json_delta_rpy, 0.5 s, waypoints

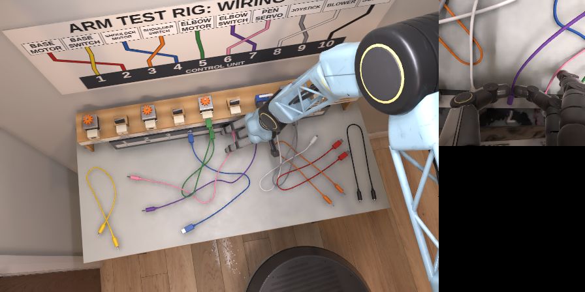R 705 114 27, 14 9 -99, 1 100 10, 1, tips 0 -13 158, 30 98 175, 0 11 160, -30 96 176. Base. Camera 362 338 1157, 28 -8 -96, -27 -96 0

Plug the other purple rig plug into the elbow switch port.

{"arm": {"position": {"x": -11.8, "y": 0.2, "z": 20.2}, "rotation": {"roll": 0.0, "pitch": 0.0, "yaw": 0.4}, "grip": 0.10, "thumb": {"thumb_x": 0.0, "thumb_y": -8.6, "thumb_z": -0.2}, "index": {"index_x": 0.0, "index_y": 27.4, "index_z": -18.4}, "middle": {"middle_x": 0.0, "middle_y": 8.0, "middle_z": -0.4}, "ring": {"ring_x": 0.0, "ring_y": 28.3, "ring_z": -18.4}}, "base": {"forward": 0.1, "left": 0.0, "turn_left": 0.0}}
